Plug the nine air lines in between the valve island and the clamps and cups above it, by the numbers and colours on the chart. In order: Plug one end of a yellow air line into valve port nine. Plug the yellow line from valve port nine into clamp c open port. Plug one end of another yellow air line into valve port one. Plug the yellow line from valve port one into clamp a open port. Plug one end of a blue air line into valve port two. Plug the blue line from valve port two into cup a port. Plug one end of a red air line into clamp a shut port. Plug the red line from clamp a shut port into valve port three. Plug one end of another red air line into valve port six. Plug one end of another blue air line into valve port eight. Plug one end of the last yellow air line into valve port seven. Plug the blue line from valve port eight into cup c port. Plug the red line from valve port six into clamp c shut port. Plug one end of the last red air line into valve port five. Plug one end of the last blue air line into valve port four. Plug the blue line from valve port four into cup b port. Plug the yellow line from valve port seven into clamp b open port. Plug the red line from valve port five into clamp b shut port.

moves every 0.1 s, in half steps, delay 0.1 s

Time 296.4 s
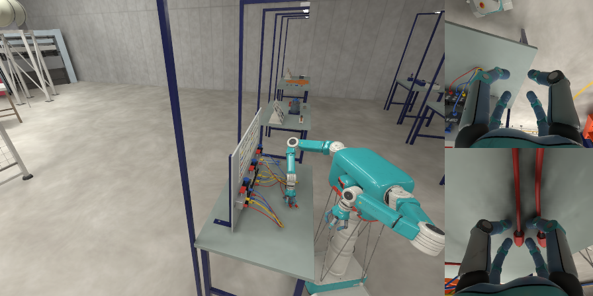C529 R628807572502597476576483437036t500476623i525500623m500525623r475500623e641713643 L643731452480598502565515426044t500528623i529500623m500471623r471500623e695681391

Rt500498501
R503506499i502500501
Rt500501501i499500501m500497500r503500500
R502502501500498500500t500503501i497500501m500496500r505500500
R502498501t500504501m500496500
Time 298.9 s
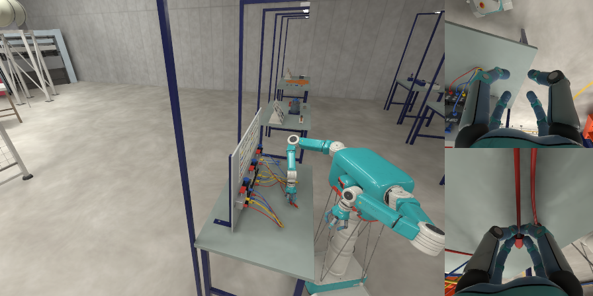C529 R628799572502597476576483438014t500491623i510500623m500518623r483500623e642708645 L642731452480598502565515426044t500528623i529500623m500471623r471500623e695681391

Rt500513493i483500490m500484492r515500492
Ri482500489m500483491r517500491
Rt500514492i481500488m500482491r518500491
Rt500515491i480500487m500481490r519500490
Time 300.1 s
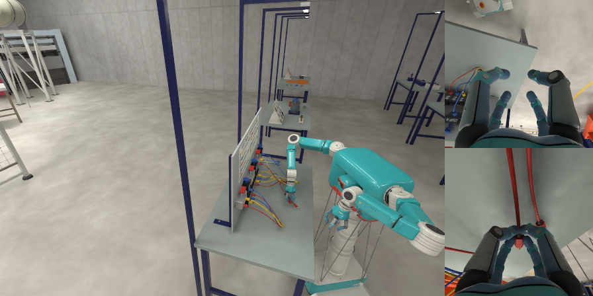C529 R626798574499597476566483427013t500491623i509500623m500518623r483500623e643708646 L642731452480598502565515426044t500528623i529500623m500471623r471500623e695681391

R461486527497574501500t500522485i471500477m500471481r528500481e512494515
R459484528497578501500t500522484i470500476m500470480r529500480
R458484530500580500500t500523484i469500475m500470479r530500479
R459484528500582500500
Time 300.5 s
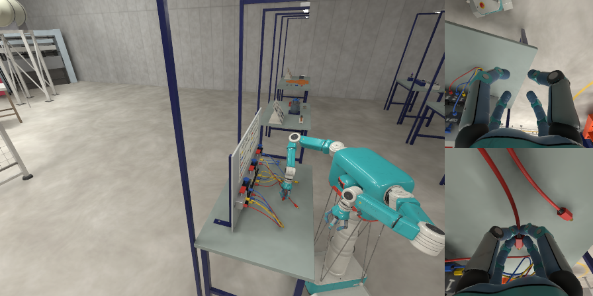C529 R616795581485597481511483402012t500492623i509500623m500517623r483500622e646707650 L642731452480598502565515426044t500528623i529500623m500471623r471500623e695681391

R459484528499582502500
R455486531499580502500m500469479
R444486534499580502500
R430488536500578500500
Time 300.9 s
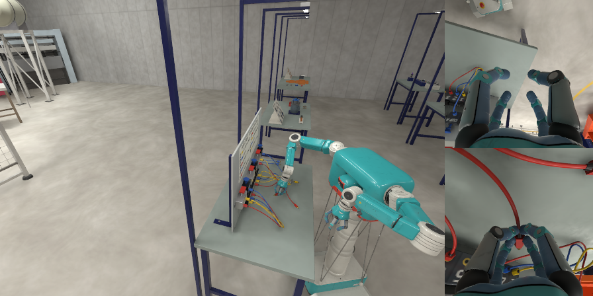C529 R607792587476597492461482410012t500492623i509500623m500518623r484500622e647708650 L642731452480598502565515426044t500528623i529500623m500471623r471500623e695681391

R412492540498576499500e478502473
R401496544499570502500e474506467
R404500543499558502500t500524483i467500472m500468477r532500477
R422504534499542502500t500526479i465500467m500464472r535500472
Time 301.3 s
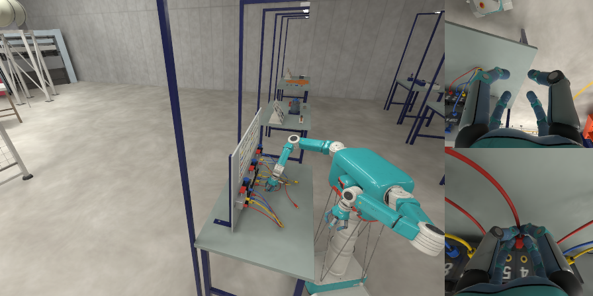C529 R587792596475597505420482443012t500492623i510500623m500518623r484500622e643709645 L642731452480598502565515426044t500528623i529500623m500471623r471500623e695682391

R450506524500524500500t500528476i462500462m500462467r537500468
R471504512502510501500t500529475i461500460m500461466r538500466
R488502505t500527478i464500465m500463470r536500470
Rt500522485i470500475m500469479r529500479
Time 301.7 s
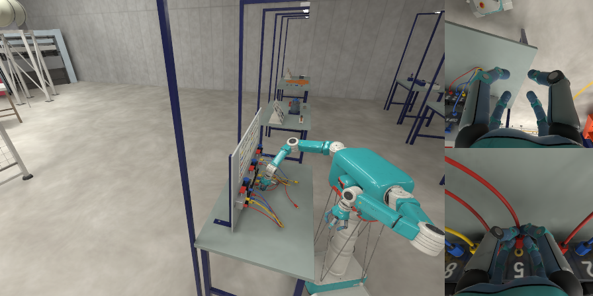C529 R577793600476597509412482457011t500493622i509500623m500518623r484500622e640713640 L642731452480598502565515426044t500528623i529500623m500471623r471500623e695682391

hold
hold
R498496504497498496500t500522484
R493494505496496494500
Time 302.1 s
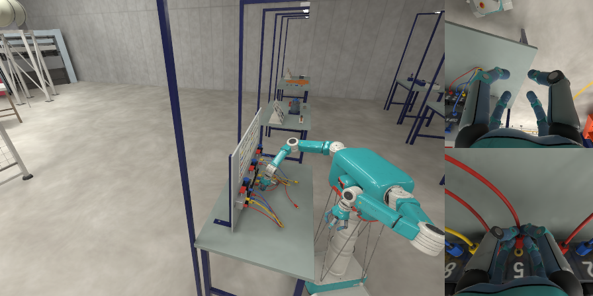C529 R577793600477597508412483456012t500492623i509500623m500518623r484500622e639713640 L642731452480598502565515426044t500528623i529500623m500471623r471500623e695682391

R487494507496496491500
R485494508496496491500
R482496509498496495500
R483496507
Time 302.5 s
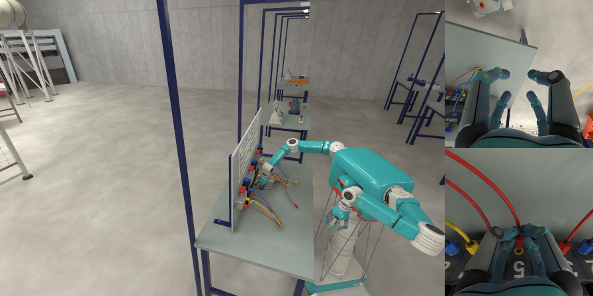C529 R574793602482598505412486454012t500492623i509500623m500518623r484500622e639713638 L642731452480598502565515426044t500528623i529500623m500471623r471500623e695682391

R488498505
R491498504t500523483i468500472m500468477r531500477
R494498504t500526479i465500467m500465472r534500472
Rt500528476i462500462m500462467r537500468
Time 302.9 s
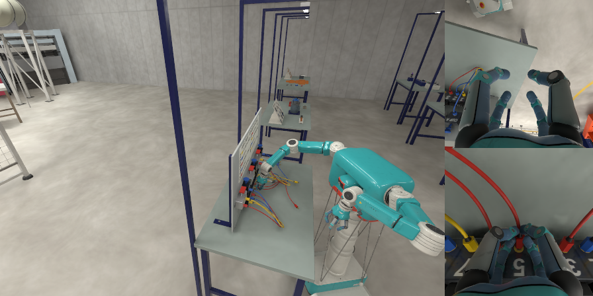C529 R572793603483598505413487453012t500492623i509500623m500518623r484500622e638714636 L643731452480598502565515426044t500528623i529500623m500471623r471500623e695682391

Rt500529475i461500460m500461466r538500466
hold
R499498502
R492498503
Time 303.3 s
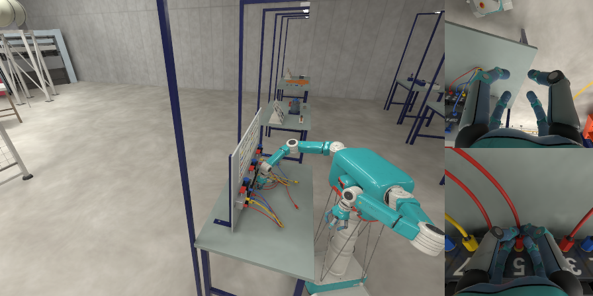C529 R571793603482598505413487453011t500493622i509500623m500518623r484500622e638714636 L643731452480598502565515426044t500528623i529500623m500471623r471500623e695682391

R484498505
R478496507
R472496510
R472496510
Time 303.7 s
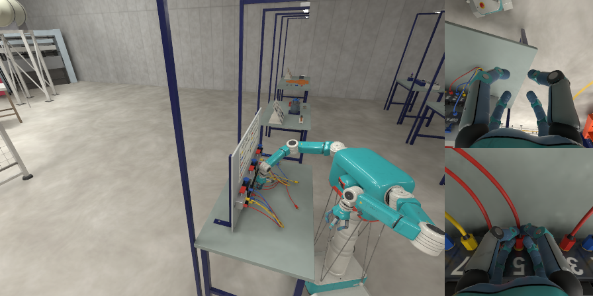C529 R570793603484598505412488453011t500493622i509500623m500517622r484500622e637715635 L643730452480598502565515426044t500528623i529500623m500471623r471500623e695682391

hold
hold
R495498502
R508498497
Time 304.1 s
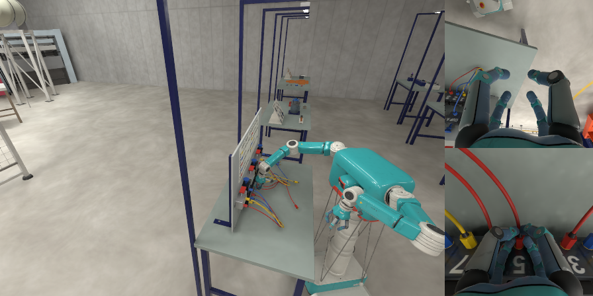C529 R569793603484599505412488453011t500493622i509500623m500517622r484500622e637715634 L643730452480598502565515426044t500528623i529500623m500471623r471500623e695682391

R511498497
Rt500527478i464500465m500463470r536500470
Rt500528477i463500463m500462468r537500468
Rt500529476i462500461m500461466r538500466
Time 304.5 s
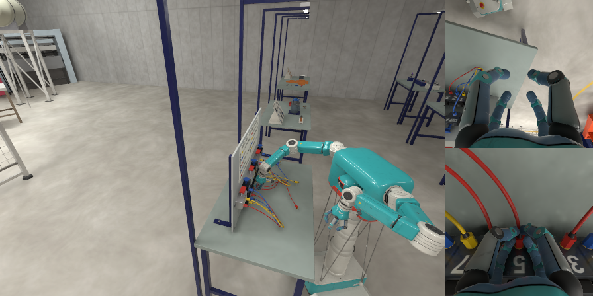C529 R569793603482598506413486454011t500493622i509500623m500518623r484500622e637714636 L642731452480598502565515426044t500528623i529500623m500471623r471500623e695682391

Rt500528476
R505498498t500519484i471500474m500469477r530500477
R504498497t500500496i494500493m500488493r510500494
Rt500485501i513500500m500505500r494500500
Rt500482502i515500501m500508501r491500501
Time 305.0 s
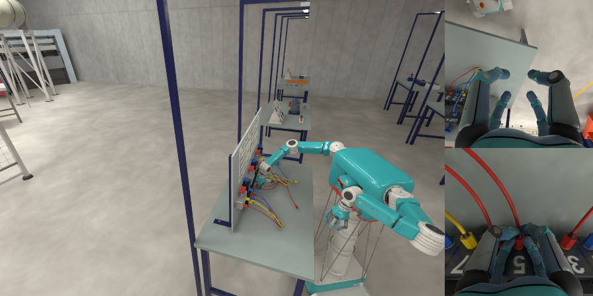C529 R569793603482598506412487454015t500489621i512500622m500518622r483500622e637715635 L642731452480598502565515426044t500528623i529500623m500471623r471500623e695682391

Rt500482502i516500500m500508501r490500501
Rt500492501i509500501m500506501r492500502
Rt500499500i503500500m500502500r497500501
R502496501t500498500i503500500m500504500r495500500
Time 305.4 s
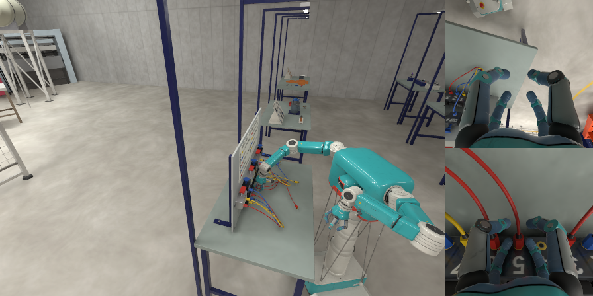C529 R570793603482598505412487454039t500473623i526500623m500525623r474500623e637715635 L642731452480598502565515426044t500528623i529500623m500471623r471500623e695682391

R507488499i503500500m500503500
R515478497500502500500r496500500
R530462498500508500500r499500500e511468526
R547448504500518500500
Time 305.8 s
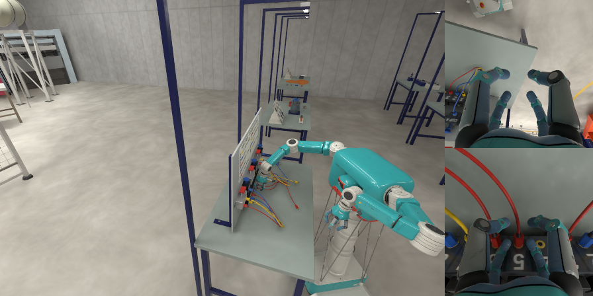C529 R572790602482598506412487455043t500472623i528500623m500528623r471500623e638713637 L642731452480598502565515426044t500528623i529500623m500471623r471500623e695682391

R570438516499536502500r501500500
R586434529499554502500
R597434539500568500500
R601438545500574500500
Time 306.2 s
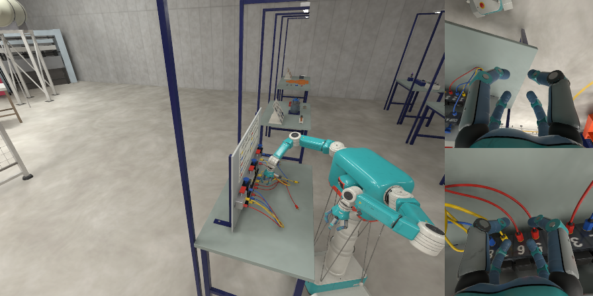C529 R587777607483598511402485483044t500471623i529500623m500528623r471500623e644704648 L642731452480598502565515426044t500528623i529500623m500471623r471500623e695682391

R602444550502578501500e556456553
R601454557503580499500e557458547
R599468562501582498500e562462545
R598480566501584498500
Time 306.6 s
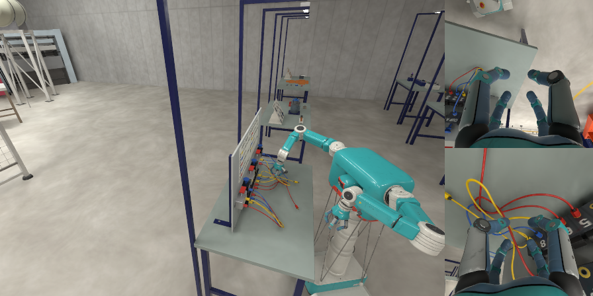C529 R612766620493598521413484546044t500471623i529500623m500528623r471500623e660692662 L642731452480598502565515426044t500528623i529500623m500471623r471500623e695681391

R595484569503582499500
R588486565503574499500
R566490547501556498500
R543494531501538498500
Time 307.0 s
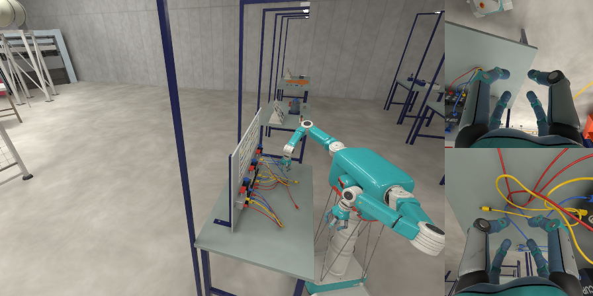C529 R630764633505597523448483584044t500471623i529500623m500528623r471500623e675686669 L643731452480598502565515426044t500528623i529500623m500471623r471500623e695681391

R521496515501520498500
hold
hold
hold
B500500503
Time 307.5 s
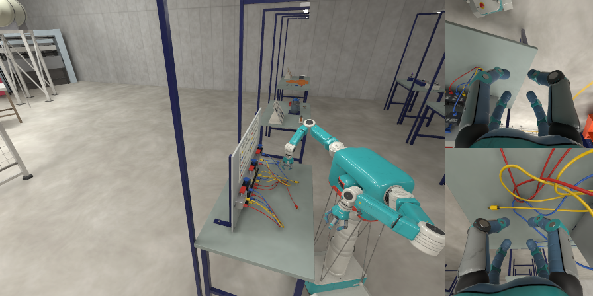C529 R633763635508597522455483588044t500471623i529500623m500528623r471500623e677685670 L642731452480598502565515426044t500528623i529500623m500471623r471500623e695681391

B499500511
B499500523
B499500536
R500496500 L504498497 B498501546
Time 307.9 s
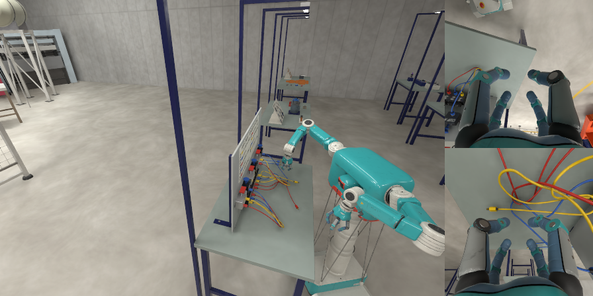C529 R629763631507597523452483586044t500471623i529500623m500528623r471500623e669686668 L646731449480598501568515429044t500528623i529500623m500471623r471500623e703681391

R496498498 L501498498 B497502556
B497503565
B496505572
R500498500 L503498499 B496507577
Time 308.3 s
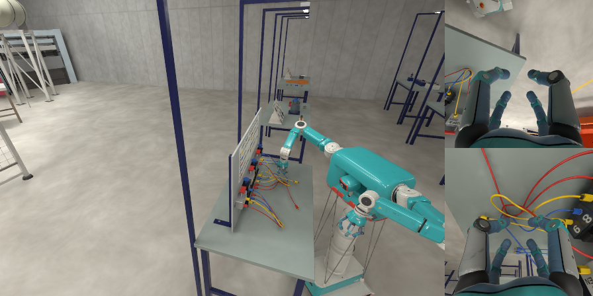C529 R616763618504597524440483578044t500471623i529500623m500528623r471500623e653686661 L659731440480598499578515439044t500528623i529500623m500471623r471500623e721681390

R501498498 B496509582
B497511585
R500498500500498500500 B497513584
R500498500 B497515580
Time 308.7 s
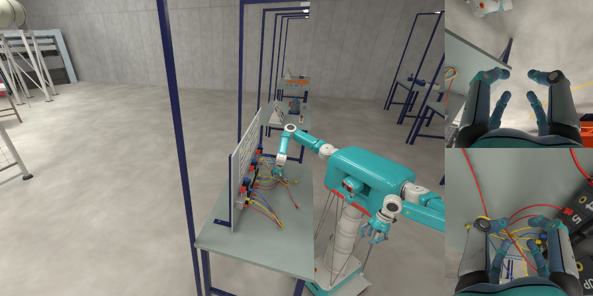C529 R601763594499597524425483564044t500471623i529500623m500528623r471500623e628686644 L681731430480598494589515457044t500528623i529500623m500471623r471500623e753681395

B497517573
B497519566
B497521557
B497523544
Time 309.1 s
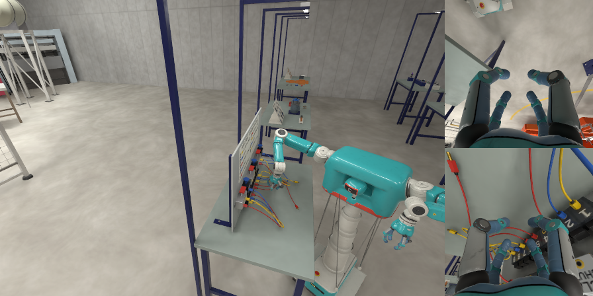C529 R590763568494597523412483545044t500471623i529500623m500528623r471500623e606686622 L704731424482598490596515477044t500528623i529500623m500471623r471500623e781681405

R501498503 B497524533
L497498501 B497525521
R501498503 L498498499 B497527509
R501498503500502500500 B491527501
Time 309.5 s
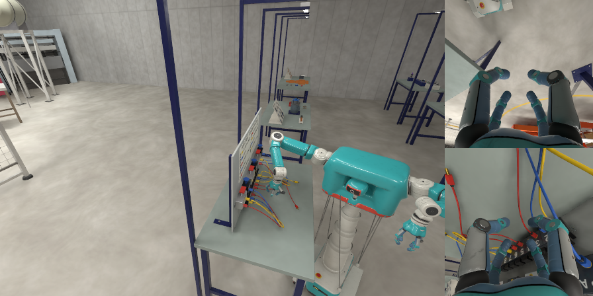C529 R587763554491597522408483536044t500471623i529500623m500528623r471500623e597686610 L714731423483598488598515487044t500528623i529500623m500471623r471500623e794681412

B480527495
B468525506
R506494505 B457523509
B447522506
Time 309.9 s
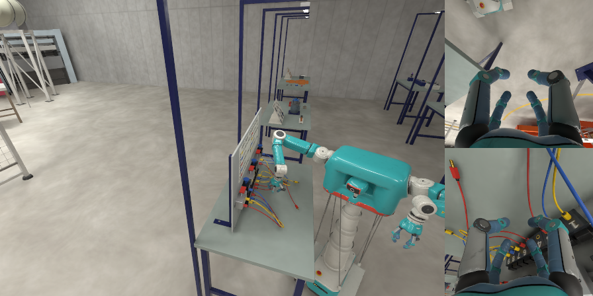C529 R593764565493597523410484541044t500471623i529500623m500528623r471500623e606686621 L713731428483598489597515482044t500528623i529500623m500471623r471500623e793681413

B439520504
B435519503
B432517501
L500498500 B432515500
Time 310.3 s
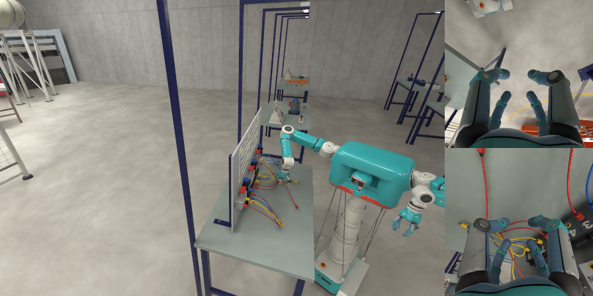C529 R615763592494597523413483546044t500471623i529500623m500528623r471500623e634686650 L727730448482598490596515476044t500528623i529500623m500471623r471500623e806681430

R499498502 L499498502 B435514501
R499498502 L499498502 B441512503
B450511506
B461510509
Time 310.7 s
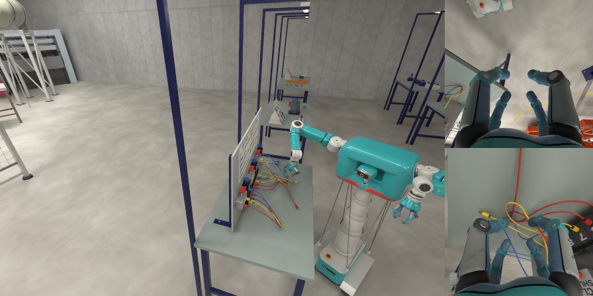C529 R633763614495597523415483551044t500471623i529500623m500528623r471500623e652686667 L739730464482598491595515472044t500528623i529500623m500471623r471500623e815681441

B472509512
hold
B500510511
B516509487
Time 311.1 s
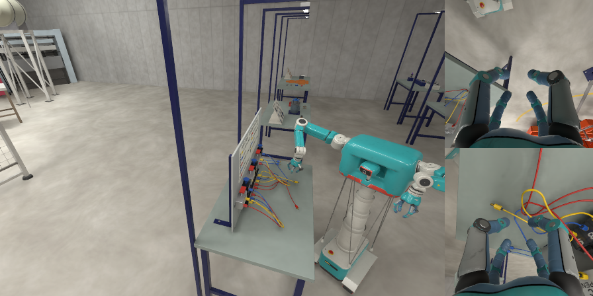C529 R642763622495597523416483551044t500471623i529500623m500528623r471500623e661686675 L746730472482598491595515471044t500528623i529500623m500471623r471500623e822681447

R497500496500500500500 B532507453
R495502502 L491500500 B544505426
R495500504 L491498500 B551502411
L498498499 B554499406
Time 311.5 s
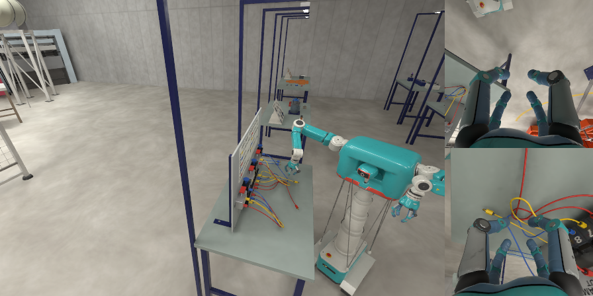C529 R633763617496597523417483554044t500471623i529500623m500528623r471500623e654686669 L733731464481598492594515468044t500528623i529500623m500471623r471500623e808681437

R504498502 B553497413
R499500502 B546495430
B535494450
R504494500 B521492476
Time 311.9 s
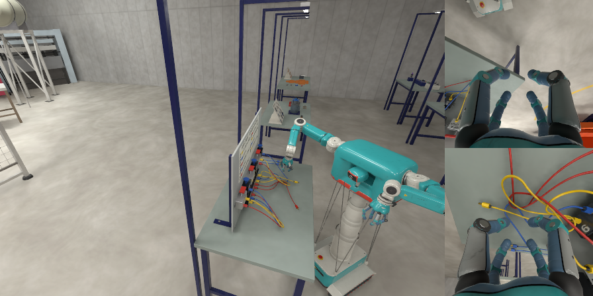C529 R629764631501597524431484571044t500471623i529500623m500528623r471500623e661685678 L691731460480598496584515449044t500528623i529500623m500471623r471500623e760681417

L509496500
R505496498
R504496500
hold
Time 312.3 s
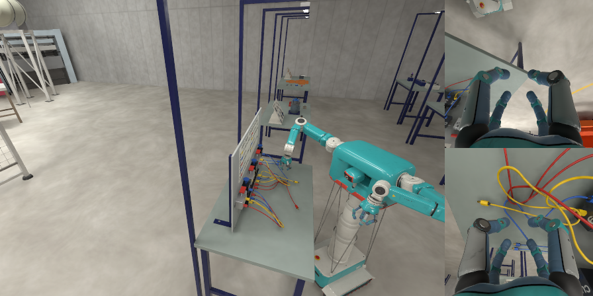C529 R628763634502597524434483574044t500471623i529500623m500528623r471500623e662685679 L683731459480598497582515445044t500528623i529500623m500471623r471500623e749681414

hold
hold
hold
hold
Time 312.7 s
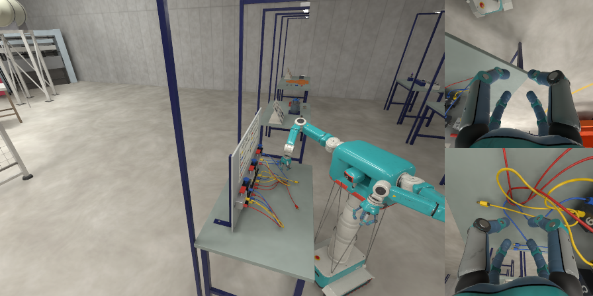C529 R627763633502597524434483573044t500471623i529500623m500528623r471500623e661685679 L683731459480598497582515445044t500528623i529500623m500471623r471500623e749681414

hold
R504498518500508500500 B500500500
R511500539500520500500
R518502570500534500500
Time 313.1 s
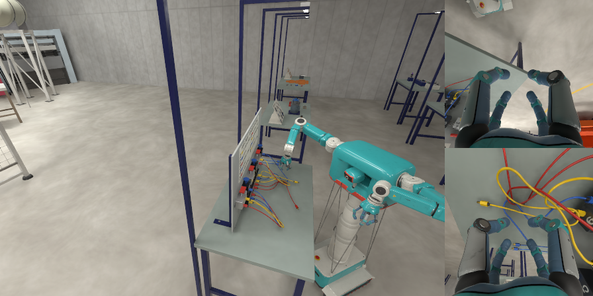C529 R627763634503597524436483575044t500471623i529500623m500528623r471500623e662685679 L683731459480598497582515445044t500528623i529500623m500471623r471500623e749681414

R524504598500546500500
R529504614500554500500
R530504621500558500500
R527506622500560500500
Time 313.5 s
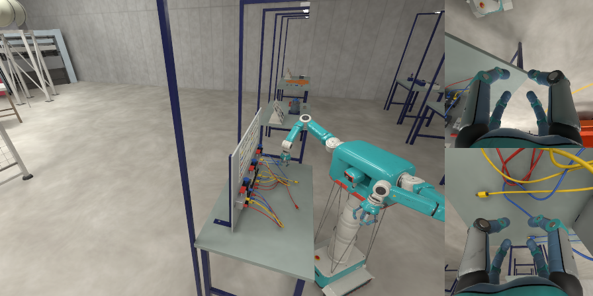C529 R632764653510597522462483591044t500471623i529500623m500528623r471500623e675679685 L683731459480598497582515445044t500528623i529500623m500471623r471500623e749681414

R526510619500560500500
R519522616500562500500
R512536612500566500500
R504552610500572500500
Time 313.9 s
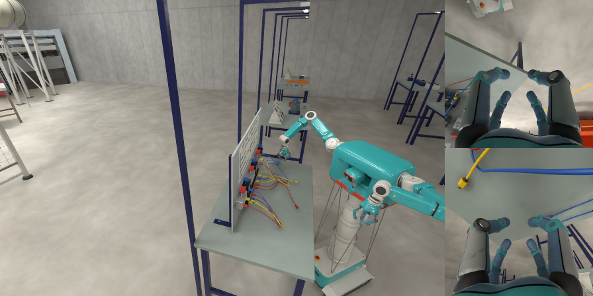C529 R638767678519597515507484598044t500471623i529500623m500528623r471500623e685674687 L683731459480598497582515445044t500528623i529500623m500471623r471500623e749681414

R497562606500574500500
R492570599500572500500
R486574592502570501500
R476578578502564501500
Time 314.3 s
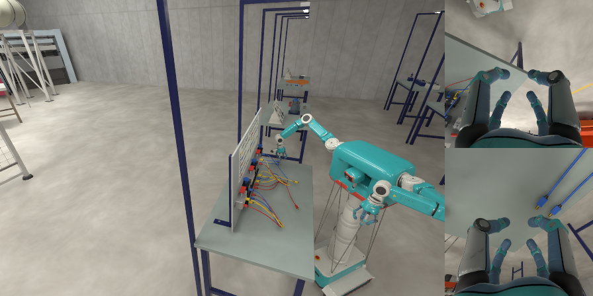C529 R638781701525597503557483581044t500471623i529500623m500528623r471500623e678681687 L683731459480598497582515445044t500528623i529500623m500471623r471500623e750681414

R468578562502558501500
R471562543502544501500
R482538527501526503500e467564485
R492516512501512503500
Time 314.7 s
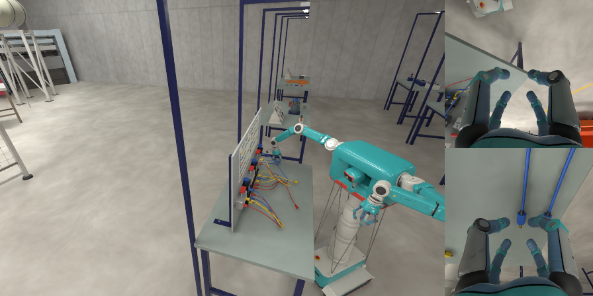C529 R632797714524597493585482550044t500471623i529500623m500528623r471500623e665700684 L683731459480598497582515445044t500528623i529500623m500471623r471500623e750681414

hold
hold
R500498500500500500500
hold
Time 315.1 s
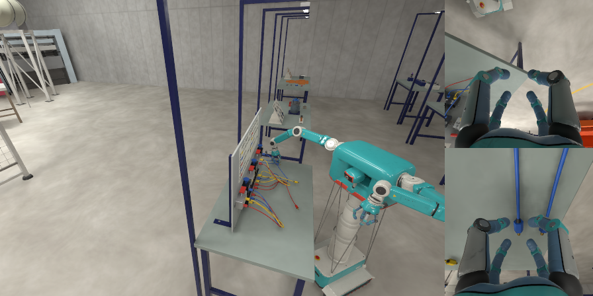C529 R631799716523597492588483545044t500471623i529500623m500528623r471500623e663704683 L683731459480598497582515445044t500528623i529500623m500471623r471500623e750682414

hold
R500508500500498500500t500503500i497500500m500497500r503500500
R500518500t500506498i491500497m500491497r509500497
R500528500500498500500t500502500i497500500m500498500r502500500
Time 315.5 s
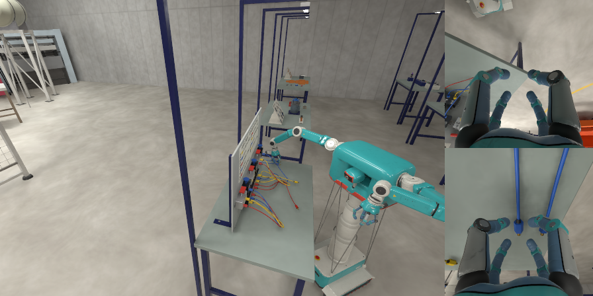C529 R631800716523597493587483546043t500472623i528500623m500528623r472500623e663704683 L683731459480598497582515445044t500528623i529500623m500471623r471500623e750682414

R499530502500498500500t500507498i490500497m500489497r511500497e499538497
R500526500t500498501i502500501m500502501r498500501e502538501
R504518502t500498501i503500501m500503501r497500501
R502508501i505500502
